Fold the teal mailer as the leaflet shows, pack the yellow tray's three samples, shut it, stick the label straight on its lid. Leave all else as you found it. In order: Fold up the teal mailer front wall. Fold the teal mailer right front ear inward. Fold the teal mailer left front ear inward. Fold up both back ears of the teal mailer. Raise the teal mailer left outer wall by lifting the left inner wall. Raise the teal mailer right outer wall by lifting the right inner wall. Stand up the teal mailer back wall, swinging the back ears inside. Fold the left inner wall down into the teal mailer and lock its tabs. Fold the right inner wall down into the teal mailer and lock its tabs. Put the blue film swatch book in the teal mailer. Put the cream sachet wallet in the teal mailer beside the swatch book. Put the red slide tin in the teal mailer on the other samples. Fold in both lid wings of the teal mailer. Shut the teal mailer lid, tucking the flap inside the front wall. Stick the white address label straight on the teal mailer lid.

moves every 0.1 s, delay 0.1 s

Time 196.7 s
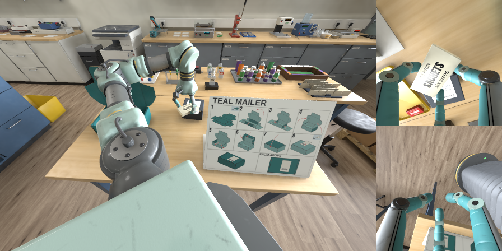C546 R624590228502600500404502527030t500477647i520512647m480512647e615528157 L495600376500600501400500493066t500539646i540477647m466483646e428554355 E560546

L433499478499475500500i487509498m508501499e447510458
L432500480500475501500e448509454
L431500481500475501500e452507451
L431500484500475501500e454506448
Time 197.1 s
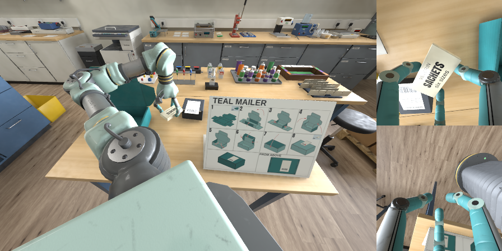C546 R625590228502600500404502527030t500477647i520512647m480512647e615528158 L473600370500600500406500466065t500539646i540477647m467483646e411557340 E560546

L431500488500475500500e459505447
L431500494500475500500i487509497m508500498e465503449
L430500499500475500500e470501451
L430500503500475501500e475499455
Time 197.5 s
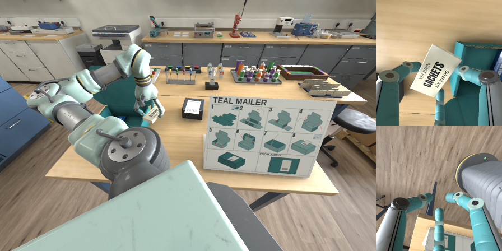C546 R625589228502600500404502527030t500477647i520512647m480512647e615528158 L452600367500600500419501442065t500539646i540477647m467483646e399559324 E560546

L429501504500475501500e480499460
L430504508500475501500
L432508514500475501500m507499499
L445519515500479500500
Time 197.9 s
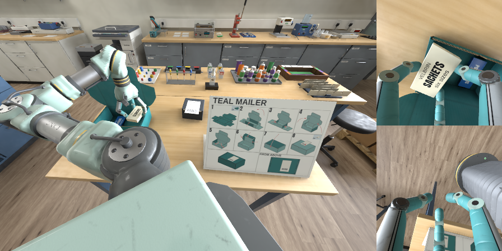C546 R625589228502600500404502527030t500477647i520512647m480512647e615528158 L430601370500600500438500422065t500539646i540477647m467483645e393558312 E560546

L465536511
L484549505
L495553501
L499546499e504533497
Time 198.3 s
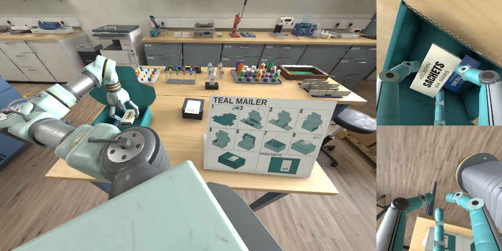C546 R625589228502600500404502527030t500477647i520512647m480512647e615528158 L421614373500600500447500415065t500539646i540477647m467483646e393565309 E560546

L500536499e503526496
L500524498t500497499i493505499m504500499
Lt500501500i500500501m500500501
Lt500502500i501499500m499499500
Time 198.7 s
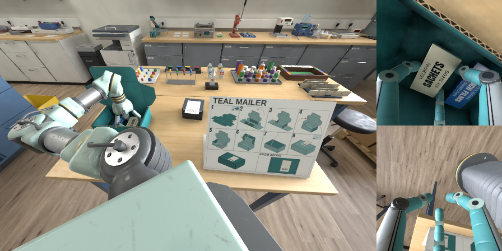C546 R625590228502600500404502527030t500477647i520512647m480512647e616528158 L421625373500600500447500415067t500539646i541477647m467483646e394573308 E560546

Lt500503500i502499500m498498500
L500499499500499500500t500504500i503498500m497497500
Lt500509500i506496500m490493500
Lt500508500i507495499
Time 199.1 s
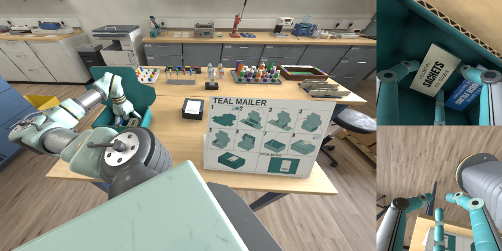C546 R625590228502600500404502527030t500477647i520512647m480512647e615528158 L421625373500600500448500415076t500545646i544475647m462480646e394573308 E560546

Li507495499
Lt500503501i503498500m497497501
Li498502500
Li494503500
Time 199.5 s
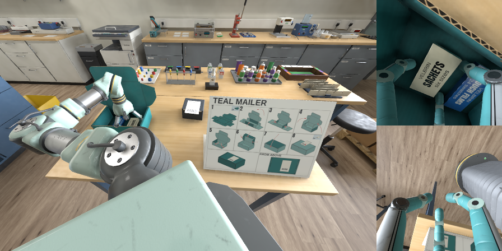C546 R625590228502600500404502527030t500477647i520512647m480512647e615528158 L421625373500600500448500415090t500551647i549471647m456475647e394573308 E560546

Li495503500
hold
hold
L500482499
L500465499
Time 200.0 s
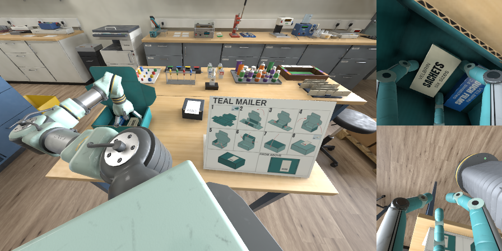C546 R625590228502600500404502527030t500477647i520512647m480512647e615528158 L421625373500600500448500415087t500551647i545474647m456474647e394572308 E560546

L501447498
L505442495500501500500t500496500i496502500m503502500
L518447490500507500500t500495500m504502500e499470506
L534457486500514500500t500495500i496503500m504502500e502478510
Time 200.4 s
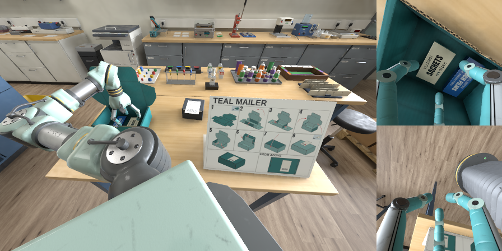C546 R625590228502600500404502527030t500477647i520512647m480512647e616528158 L422610372500600500447500415083t500549647i543475647m457475647e393562310 E560546

L550472486500520500500t500495500i496503500m504502500e507488519
L559484488500523500500t500497500i497502500
L564492492500525500500t500489498i486508498m514508497
L566496493500526500500t500496499i496502499m504503499
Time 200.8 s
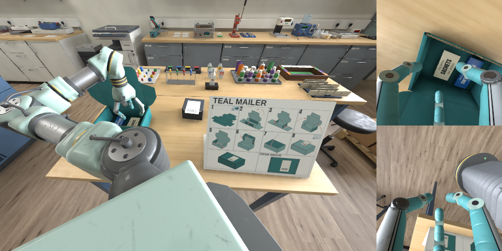C546 R625590228502600500404502527030t500477647i520512647m480512647e616528158 L437602369499600500431500427072t500544647i538478647m461478647e395559316 E560546

L566496494500526500500t500502500i502499500m499499500
L566497495500525500500
L565497499500525499500e532500548
L565498504500525499500e538500551
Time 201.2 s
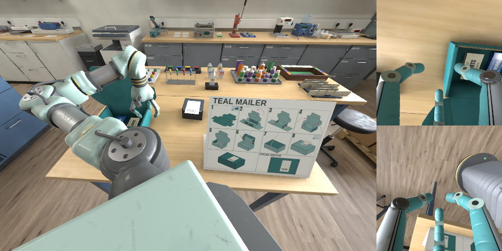C546 R625590228502600500404502527030t500477647i520512647m480512647e615528158 L458601367499600500414499450069t500543646i537479646m464479646e403558330 E560546

L564498510500526499500
L563498516500525500500
L559498524500525500500
L554498531500525499500
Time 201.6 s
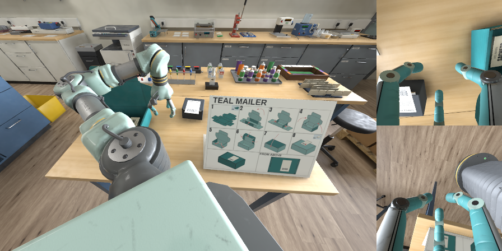C546 R625589228502600500404502527030t500477647i520512647m480512647e615528158 L478600371499600500403499475070t500543647i538479646m463478646e417556346 E560546

L548498540500526499500
L543498546500526499500
L537498552500526500500
L532499555501525500500
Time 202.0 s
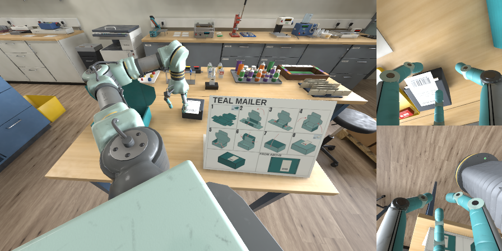C546 R625589228502600500404502527030t500477647i520512647m480512647e615528158 L493600383500600499400500503070t500543647i538479646m463478646e432554357 E560546

L526499559501525500500
L520499561501525499500e548497520
Re501500501 L517498563501526500500e549494519
L515498563501525500500
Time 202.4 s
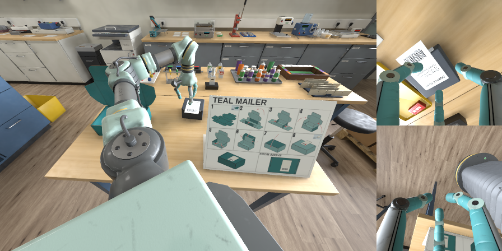C546 R624589228502600500404502527030t500477647i520512647m480512647e615528157 L502601402500600499405500531070t500543647i538479646m463478646e447553364 E560546

L514497561502525500500
L513497558501523500500
L509497544501518500500
L505498526
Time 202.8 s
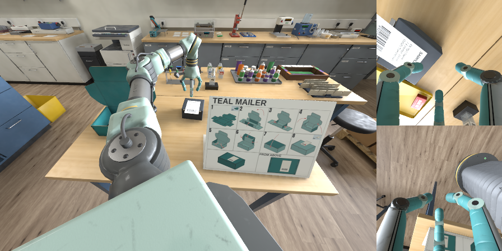C546 R624590228502600500404502527030t500477647i520512647m480512647e615528157 L507601422500600499416501555070t500543647i538479646m463478646e465551368 E560546

L501498510
hold
hold
hold
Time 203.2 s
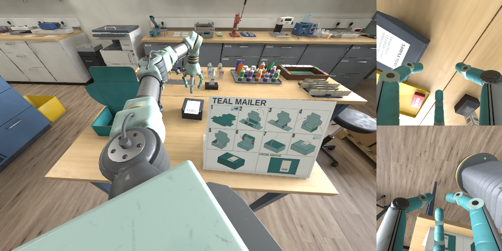C546 R624590228502600500404502527030t500477647i520512647m480512647e615528157 L508601426500600499420500560070t500543647i538479646m463478646e468550368 E560546

B500501498
B498504488
B495510472
B492516454
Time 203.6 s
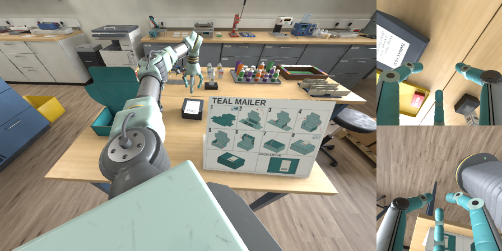C546 R624590228502600500404502527030t500477647i520512647m480512647e613528156 L507601427500600500420500560070t500543647i538479646m463478646e469550369 E560546

B490522440
B489525431
B488527427
B489525429
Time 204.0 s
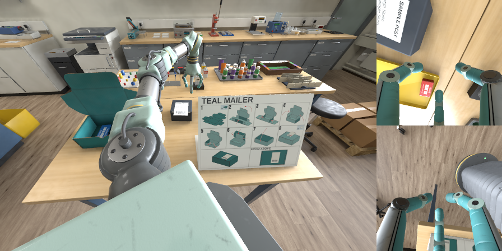C546 R624590228502600500404502527030t500477647i520512647m480512647e612528155 L508601427500600500420500560070t500543647i538479646m463478646e470550370 E560546

B490523437
B492518449
B494512466
B497505484
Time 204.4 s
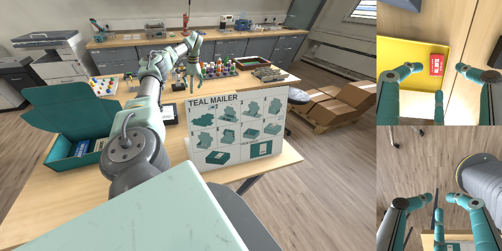C546 R625590228502600500404502527030t500477647i520512647m480512647e614528156 L508601426500600500420500560070t500543647i538479646m463478646e470550369 E560546

hold
hold
hold
hold
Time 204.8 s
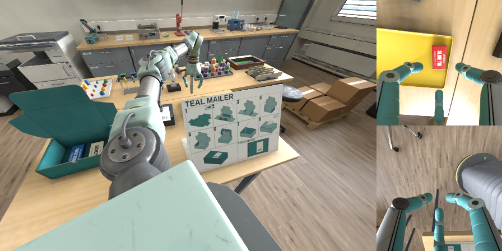C546 R625590228502600500404502527030t500477647i520512647m480512647e615528157 L508601427500600500420500560070t500543647i538479646m463478646e468550369 E560546

hold
hold
hold
hold
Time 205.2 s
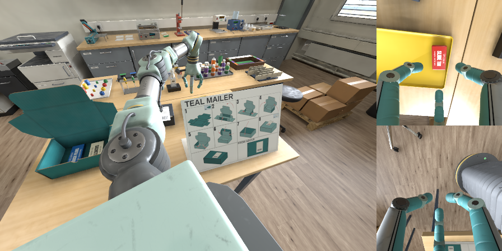C546 R624590228502600500404502527030t500477647i520512647m480512647e615528157 L508601427500600500420500560070t500543647i538479646m463478646e468550368 E560546

L502511499
L504525500500501500500
L506537501
L507541501500502500500
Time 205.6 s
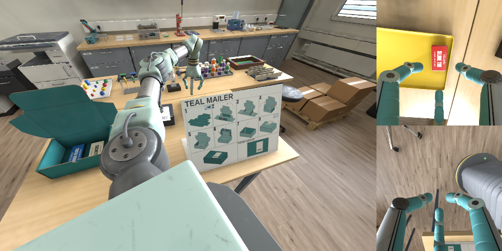C546 R624590228502600500404502527030t500477647i520512647m480512647e615528157 L509607427500600500420500560070t500543647i538479646m463478646e469553369 E560546

L507538500
L506534499
L504526499
L502519498
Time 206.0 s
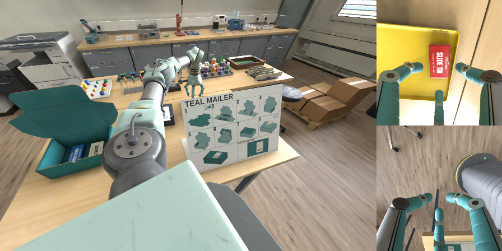C546 R624590228502600500404502527030t500477647i520512647m480512647e615528157 L511619427500600500421500561070t500543647i538479646m463478646e471558369 E560546

L502511494
L502506490
L504503488
L504502487
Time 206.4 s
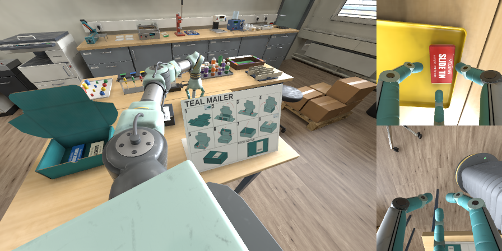C546 R624590228502600500404502527030t500477647i520512647m480512647e615528157 L512622426500600500421500561071t500544647i538479646m463478646e470560369 E560546

L504502486
L504503486
L501502491
L498502496
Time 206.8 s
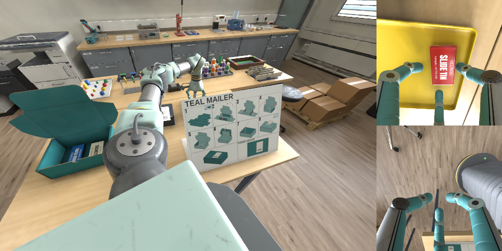C546 R624590228502600500404502527030t500477647i520512647m480512647e615528157 L513624422500600500421500561071t500544647i538479646m463478646e467560368 E560546

L495503499
L494503501
hold
L497500500
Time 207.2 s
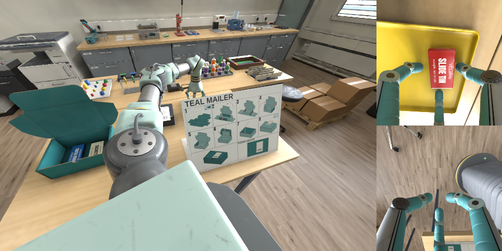C546 R624590228502600500404502527030t500477647i520512647m480512647e615528157 L511625423500600500421500561071t500544647i538479646m463478646e466561368 E560546

hold
Lt500496500i497502500m503502500
Lt500488500i490506500m510506500
Lt500488500i490506500m510506500
Lt500488500i490505500m510506500
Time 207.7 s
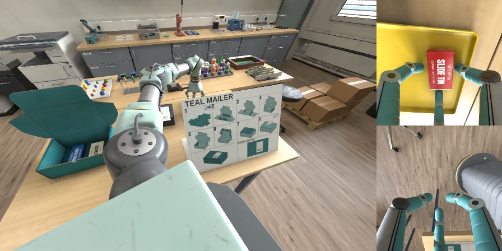C546 R624590228502600500404502527030t500477647i520512647m480512647e615528157 L511625423500600500421500561057t500536647i532482646m468481647e466561368 E560546

Lt500499500i498501500m501501500
Lt500496498i494503498m505503498
Lt500494497i491506496m509506496
Lm509505497
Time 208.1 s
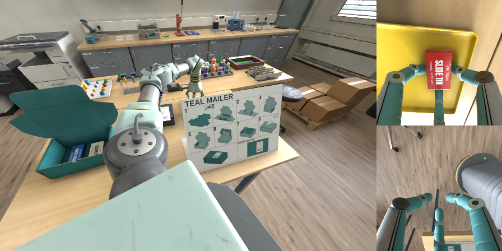C546 R624590228502600500404502527030t500477647i520512647m480512647e615528157 L511625423500600500421500561052t500533647i529483647m471483646e466561368 E560546

Lm508504498
hold
L499497498t500493498i493505498
L499492498
L499484498
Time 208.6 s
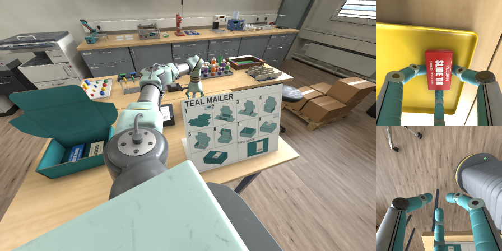C546 R624590228502600500404502527030t500477647i520512647m480512647e615528157 L511625423500600500421500561051t500533646i529483646m471483646e466561368 E560546

L500471499
L500462499
L500466498
hold
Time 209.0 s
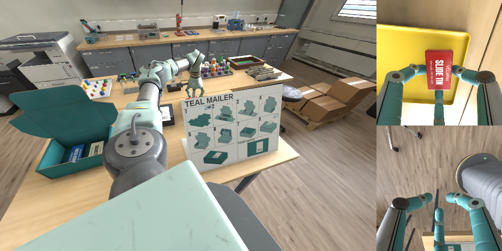C546 R624590228502600500404502527030t500477647i520512647m480512647e615528157 L511616423500600500421500561051t500533646i529483646m472483646e466557368 E560546

hold
hold
hold
L500498499
hold
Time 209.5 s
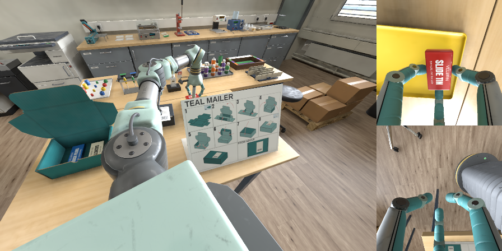C546 R624590228502600500404502527030t500477647i520512647m480512647e615528157 L511614423500600500421500561051t500533646i529483646m472483646e466556368 E560546

hold
R495498498t500502499i498498499m503498499 L503476492501505500500
R491497497t500507497i492495496m509495496 L507455485501510500500
R487496496t500502499i497498499m503498499 L511437478501515500500
R486496495t500506498i493496497m507496497 L512432473500516500500
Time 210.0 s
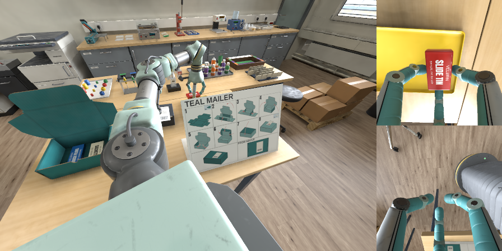C546 R622589227502600500404502527019t500481645i515509644m486508644e615528156 L513604419500600501426500568051t500533646i529483646m472483646e464553368 E560546

R485496496t500498502i503502502m496502502 L515434468500517500500
R485496496t500501500i498499500m502499500 L517437463499517500500
R485496497t500497502i504503503m495503503 L519440460499517500500
R486496497m496502501 L520440458499516500500i492506497e507466496
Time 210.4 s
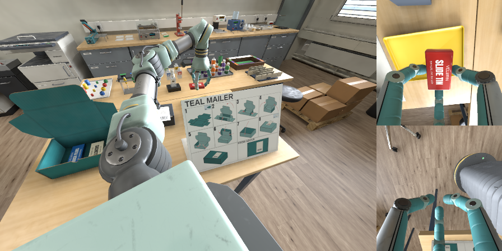C546 R618588227502600500404502527019t500481646i515509645m485509646e614528156 L518584409500600500440500580051t500533646i529483646m472483646e464545368 E560546

R486496496t500498501i503502501 L520440458500516500500e508459494
R486496496 L520441457500516500500e509453492
Ri501500500 L521445454500516500500e511456491
L525449451500516500500
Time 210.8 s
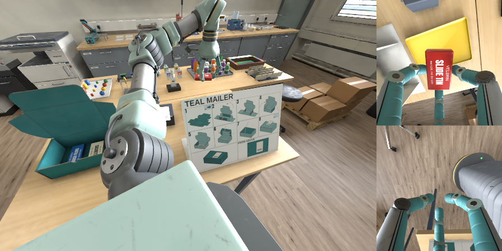C546 R614587226502600500404502527026t500479647i518511646m482511646e614527155 L525566396500600500455500589051t500533646i529484646m472483646e466532366 E560546

L528454449500517500500
R499499499 L531459447500517500500e523466491
L533467444500517500500
L535476441499516500500
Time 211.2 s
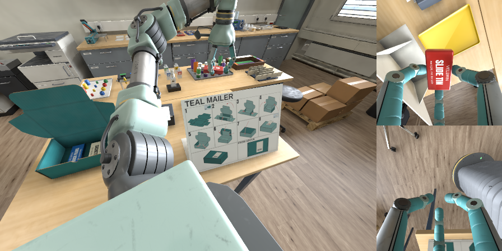C546 R613587226502600500404502527026t500479647i518510647m482511646e614527155 L534553380500600501472499596051t500533646i530484646m472483646e471521363 E560546

L536485439499516500500
L537491438499516500500
L538495437500517500500
L539496437500517500500
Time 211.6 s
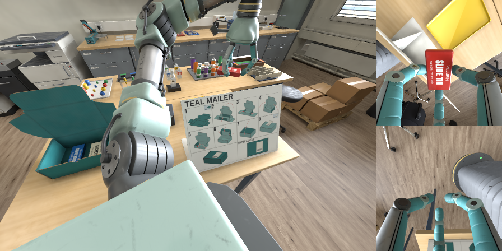C546 R613588226502600500404502527026t500479647i518510647m482511646e614527155 L546549361500600500490500599051t500533646i530484646m472483646e481517361 E560546

L538497437500517500500
L536497440500515500500
L526497455499511500500
hold
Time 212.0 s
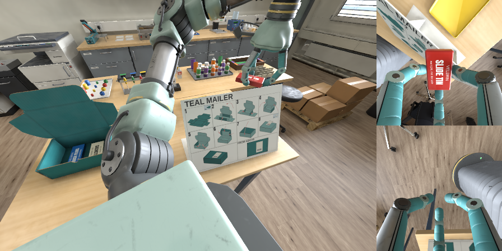C546 R613588226502600500404502527026t500479647i518510647m482511646e613527155 L558549343499600501507499600051t500533646i530484646m472483646e494515359 E560546

hold
hold
L498499500
L499499500500500499500
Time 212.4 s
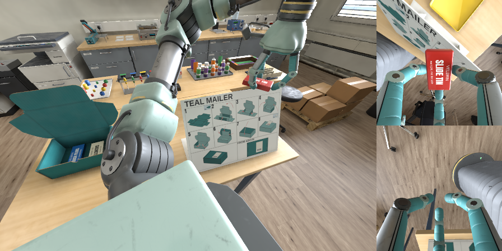C546 R613588226502600500404502527026t500479647i518510647m482511646e613527155 L559549340500600500509500600051t500533646i530484646m472483646e496515358 E560546

L499499499i493506498m506505498
hold
hold
B497499504
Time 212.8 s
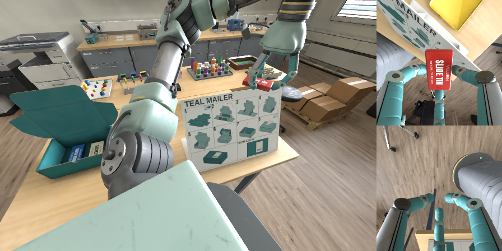C546 R613588226502600500404502527026t500479647i518510647m482511646e613527155 L559549340500600500509500600051t500533646i530484646m471483646e495515358 E560546

B488497514
B475494530
B462490546
B450487559
